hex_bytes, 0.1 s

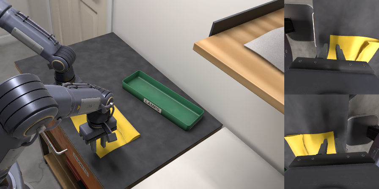R -66 798 578, 0 100 0, -79 0 -61, 26. L -199 799 752, 0 100 0, 79 0 61, 26. Camera 832, 7 68 73, 99 -10 0

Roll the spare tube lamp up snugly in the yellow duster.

8057FC855800800800C327FE80F855800800800C32
